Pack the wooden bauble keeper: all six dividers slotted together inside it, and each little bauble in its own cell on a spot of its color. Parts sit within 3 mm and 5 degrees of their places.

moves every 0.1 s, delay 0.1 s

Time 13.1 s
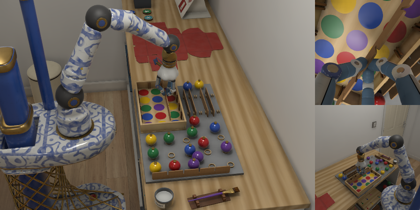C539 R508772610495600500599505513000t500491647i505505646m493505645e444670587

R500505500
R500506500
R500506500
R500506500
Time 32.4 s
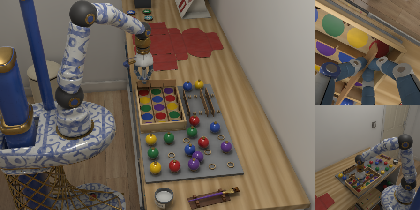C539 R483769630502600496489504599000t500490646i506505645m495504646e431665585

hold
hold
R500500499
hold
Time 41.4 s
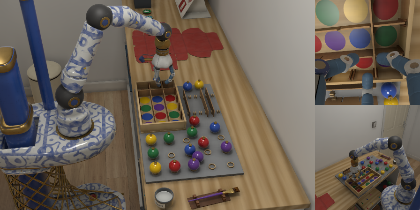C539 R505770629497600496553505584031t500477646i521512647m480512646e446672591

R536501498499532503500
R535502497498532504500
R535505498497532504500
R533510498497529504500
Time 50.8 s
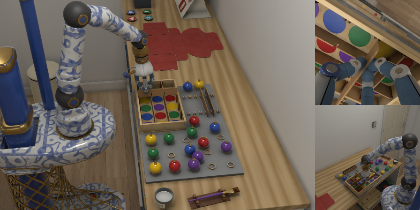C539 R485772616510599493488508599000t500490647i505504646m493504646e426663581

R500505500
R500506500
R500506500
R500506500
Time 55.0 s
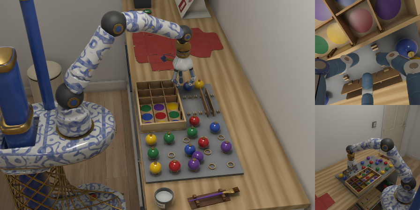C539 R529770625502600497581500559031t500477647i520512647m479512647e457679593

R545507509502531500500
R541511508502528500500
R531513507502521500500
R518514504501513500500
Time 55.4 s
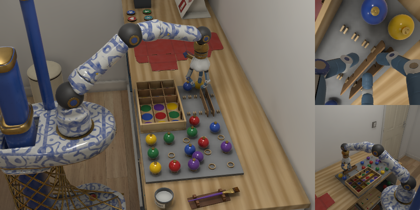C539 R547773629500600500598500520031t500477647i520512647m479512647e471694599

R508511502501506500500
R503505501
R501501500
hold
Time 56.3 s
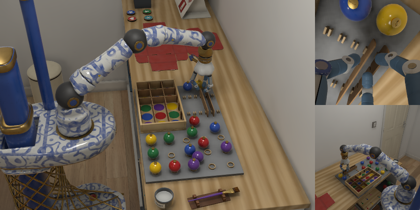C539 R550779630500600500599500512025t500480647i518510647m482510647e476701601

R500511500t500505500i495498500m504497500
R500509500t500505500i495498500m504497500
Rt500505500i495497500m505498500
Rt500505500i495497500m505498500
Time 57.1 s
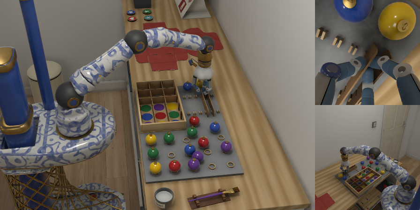C539 R551784630501600500599499513006t500490647i509506648m491506647e476703601

Rt500506497i495496497m504497497
Rt500510496i489493495m508494494
R500499500t500513493i485491491m512492490
R500494500m513491491
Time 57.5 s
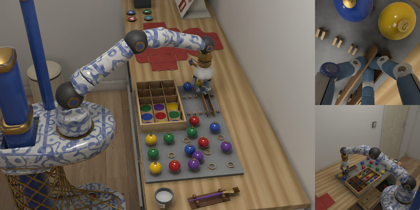C539 R551784630501600500599499513002t500490647i507505646m494505647e476703601

R499488500500501500500t500512494
R498479499500502500500
R496472497500505500500i488491492
R489468491500514500500
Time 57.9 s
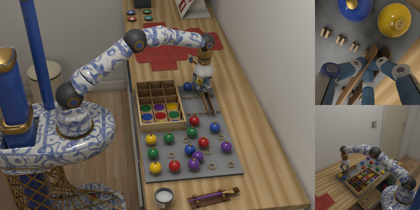C539 R550781630501600500599499512000t500491647i506505646m494505646e475701601

R481470485500524500500
R476477482501530501500
R474486480501534501500
R474494479500535501500
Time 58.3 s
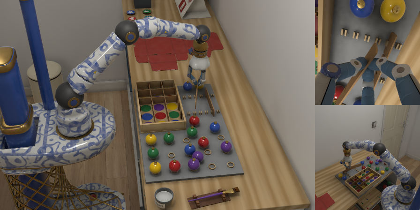C539 R543768624501600501598499481000t500491647i506505646m494505646e467689598

R473498479500534501500
R473499480500534501500
R473500479501535501500
R474500480501534501500
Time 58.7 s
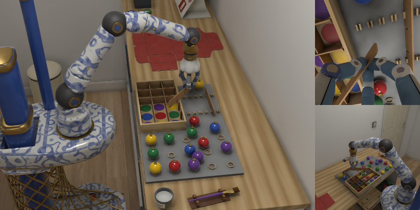C539 R532766616501600502576500435000t500491647i506505646m494505646e456679595

R475500480500534501500
R475501480500533502500
R477503482500530502500
R483506487500522501500
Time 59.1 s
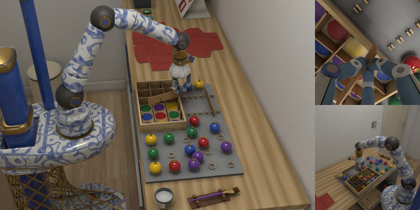C539 R521767607501600503535502406000t500491647i506505646m494505646e447672592

R490508493500513501500
R496507496
R499506499500501500500
R500504500
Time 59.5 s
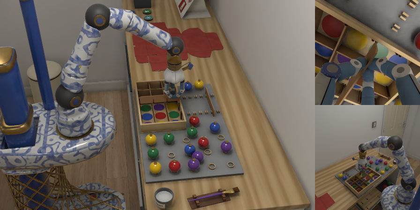C539 R516770603501600503513503401000t500491647i506505646m494505646e444671591

hold
hold
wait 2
R499501499500500501500
R498503498
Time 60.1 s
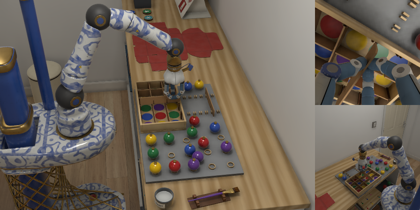C539 R516771603501600503513503401000t500491647i506505646m494505646e444671591

R499503498
R500503499
R500504500
R500505500
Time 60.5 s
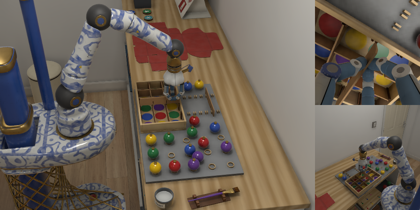C539 R515772603500600503513503401000t500491647i506505646m494505646e445671591

R500505500
R500505500
R500505500
R500506500
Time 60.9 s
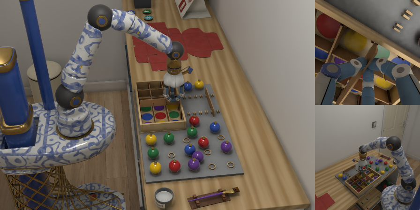C539 R515774603500600503513503401000t500491647i506505646m494505646e445672592

R500506500
R500505500
R500505500
R499506500
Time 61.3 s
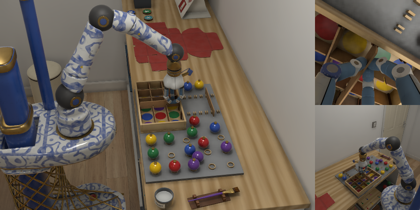C539 R515777603500600503513503401000t500491647i506505646m494505646e446672592

R499506499
R500506499
R501505500
R500505500
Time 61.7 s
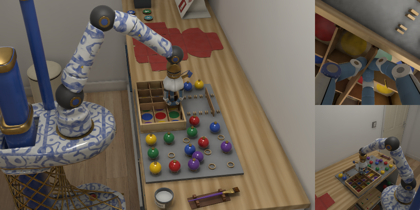C539 R515779603500600503513503401000t500491647i506505646m494505646e448673593

R500505500
R500506500
R500505500
R500504500
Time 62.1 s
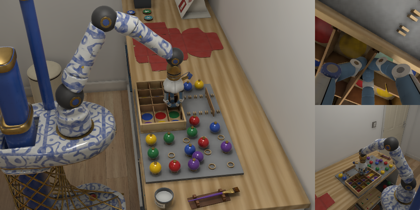C539 R515782603500600503513503401000t500491647i506505646m494505646e449674593

hold
R500501500
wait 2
Rt500508496i491494495m508494495
R500500500t500502499i498499499m502499499
Rt500499500i501500500m499500500
Rt500499500i501500500m499500500
Rt500498500i502501500m498501500
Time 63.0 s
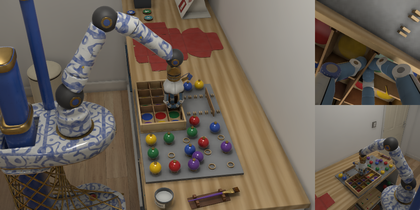C539 R515783603500600503513503401003t500490647i507506647m493506647e449674593

Rt500498500i502501500
Rt500496500i504502500m495502500
Rt500497499i505501500m494502500
Ri506502500m493502500
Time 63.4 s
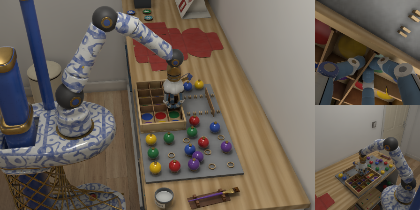C539 R515783603500600503513503401006t500487647i508506646m492506646e449674594

R500498499t500498499i508502501m491503501
R500491499t500493500i514506502m485506502
R502484501500498500500t500492501i517507502m483508502
R509476507500490500500t500494500i511505501m491505501
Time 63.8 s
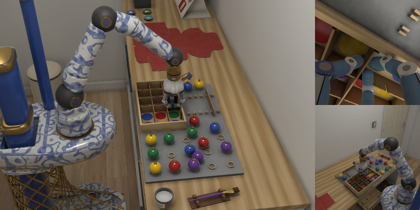C539 R515781603500600503513503401018t500483646i514508646m485509646e448673593

R518473512500481499500t500497500i502501500m499501500
R525480517500474499500i498499500m504499500
R528489519499470499500i497499500
R529495520499469499500m502499500
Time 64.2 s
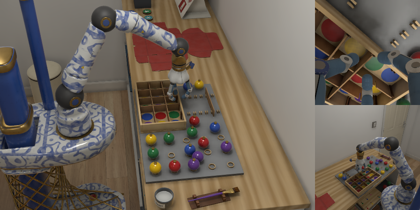C539 R522771607500600503537503407034t500477646i522512647m477513647e450674593

R530498520500468499500
R530500520500468499500
R530501520500468499500
R530500520500468498500
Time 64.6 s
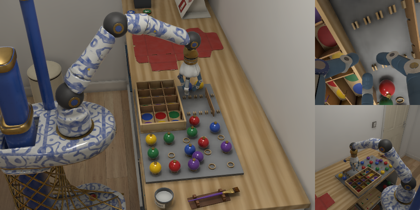C539 R534770616500600501575501434032t500476647i521512647m479512647e460682596

R529501519500469498500
R529503519500469499500
R530506520500469500500
R528510518500471499500
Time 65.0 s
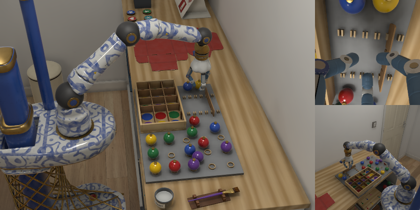C539 R546770623501600500595499470032t500476647i521512647m479512647e471694598

R523513516500475499500
R515514509500484500500
R507512504500493500500
R502507501500498500500
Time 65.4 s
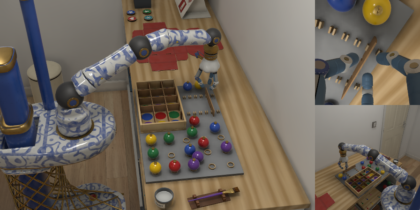C539 R557776630500600500599500510032t500476647i521512647m479512647e481710601

hold
hold
hold
hold
R500504500t500501500i499500500m501499500
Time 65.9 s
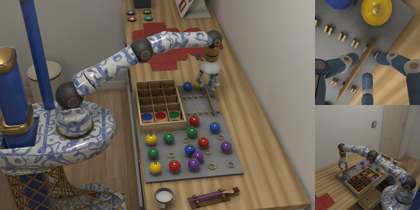C539 R557777630500600500599500512032t500476647i521512647m479512647e482712601

R500509500t500505500i495498500m504498500
R500512500
R500512501t500505500i496497500m504498500
R500510500t500505500i495497500m504497500
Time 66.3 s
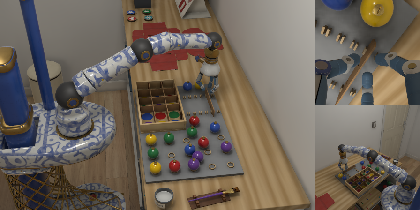C539 R557781630500600500599500512025t500480647i518511647m482511647e482713601

R500508500t500505500i496497500m504497500
R500504500t500505500i495497500m505497500
Rt500505500i495497500m505498500
R499500500t500505500i495497500m505498500
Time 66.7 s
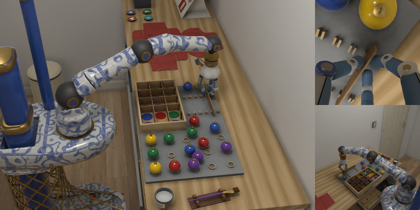C539 R557784631500600500599500512014t500486647i513507647m486508647e482714602

Rt500505500i495497500m505497500
Rt500500499i499499500m505497500
Rt500499499m505496499
Rt500502499i497498498m502498498
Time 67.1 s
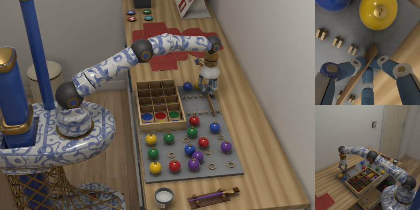C539 R557784631500600500599500512006t500489647i509506648m491506648e482713602

Rt500507498i492495496m506496496
R500499500t500512496i487492493m510493493
R500494500t500513494i486491491m514491491
R500488499
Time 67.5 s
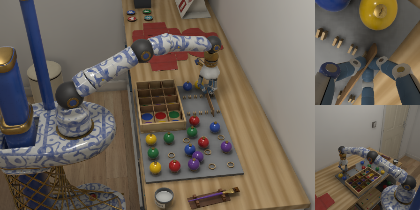C539 R557784631500600500599500512002t500490647i506505646m493505646e482713602

R499479498500502499500
R496472495501505498500m512492492
R487469487501513499500
R479469478501523500500
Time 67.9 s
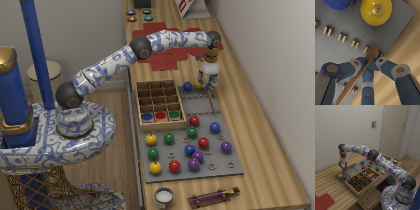C539 R557776630501600500600499509000t500490647i506505646m494505646e480708601

R473477471501530500500
R470487468501533500500e468458491
R469494468501534501500
R469497467501535502500
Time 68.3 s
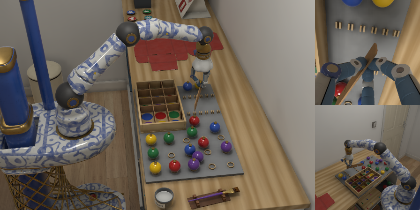C539 R548767620503600502597498475000t500490647i506505646m494505646e468689596

R470499467500534503500
R470499467500534503500
R469500468500534502500
R469500467500534502500
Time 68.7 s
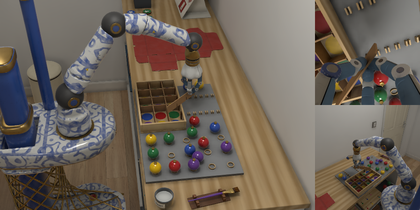C539 R533766605502600503567501426000t500490647i506505646m494505646e456678591

R471501468500533502500
R474503471500530502500
R481506479500522502500
R488508487500514501500
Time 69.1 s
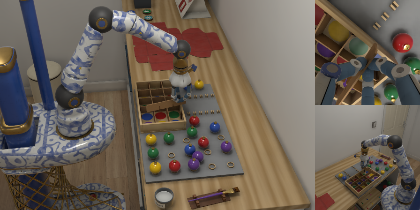C539 R520767591501600503525503403000t500490647i506505646m494505646e446671587

R495508494500506501500
R498506498
R500504500
hold
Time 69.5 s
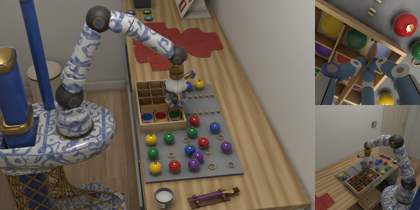C539 R517770588500600504513504401000t500490647i506505646m494505646e445670586

hold
hold
R500501500
R500503499500500501500
R500503499500500502500
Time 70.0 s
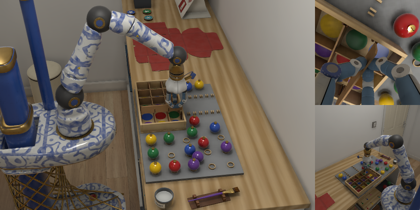C539 R517771588500600504513504401000t500490647i506505646m494505646e445670586

R500502500
R500503500
R499505500
R500505500
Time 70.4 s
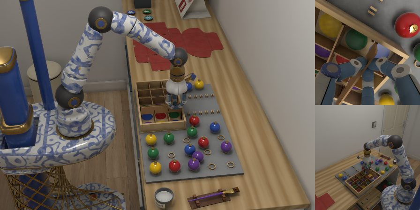C539 R517773588499600504513504401000t500490647i506505646m494505646e447671586

R500505500
R500506500
R500506500
R500505500
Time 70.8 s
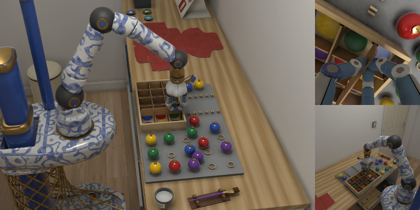C539 R517775588499600504513504401000t500490647i506505646m494505646e448672587

R499505500
R499506500
R500506500
R501505500
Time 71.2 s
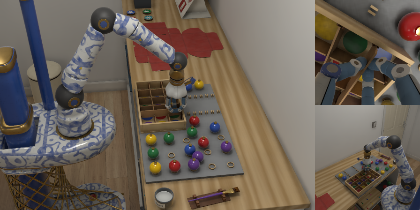C539 R517778588499600504513504401000t500490647i506505646m494505646e449672587

R500505499
R500505500
R500506500
R500506500
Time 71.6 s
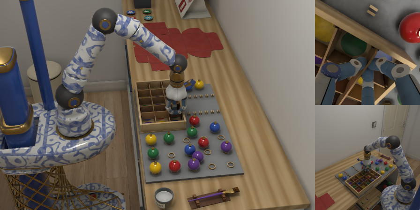C539 R517780588499600504513504401000t500490647i506505646m494505646e450673588

R500505500
R500505500
R499505500
R499504500
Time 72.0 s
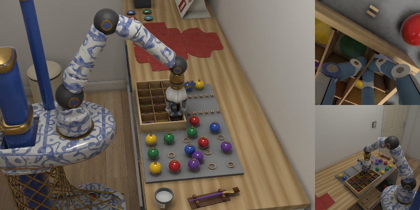C539 R517782588499600504513504401000t500490647i506505646m494505646e451674588

hold
hold
R500500499t500508496i492494495m508495495
Rt500502499i498499499m502499499
Rt500499500i501500500m499500500
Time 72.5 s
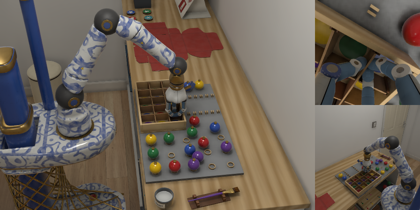C539 R517783588499600504513504401000t500490647i506505646m494505646e451674588

R500500500t500499500i501500500m499500500
Rt500498500i502501500m498501500
Rt500498500i502501500m498501500
Rt500496500i505502500m495502500
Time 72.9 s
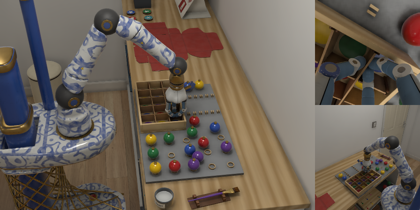C539 R517783588499600504513504401005t500488647i507506647m493506647e451674588

Rt500497499i505502500m494502500
Ri506502500m493502500
Ri507502501m492502501
R501497500t500496500i511504502m488504502
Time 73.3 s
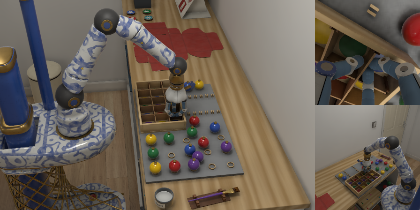C539 R517783588499600504513504401009t500485647i508506645m491506645e451674588

R501492500t500491500i518508502m483508502
R503484499500499500500t500488500i523510501m479510501
R509476498499497500500i520509500m482509500
R518474495499494499500i515507500m493504500
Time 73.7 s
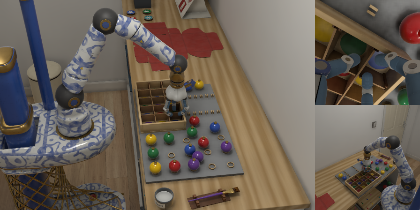C539 R517779588499600504513504401034t500477646i522512646m477513646e450673588

R529478491499490499500i500501501m503499501
R535485489499488499500i493497501m507497501
R537492489498487499500i491496500m506497500
R532496491498489499500i494497500
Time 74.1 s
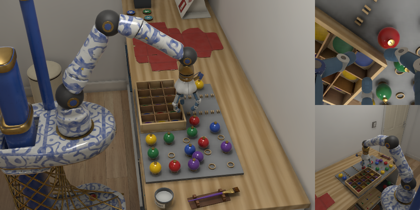C539 R526770585499600502524502403050t500472646i532518646m471516647e454675587

R522499493499492499500
R512500496500496499500m501500500
hold
hold
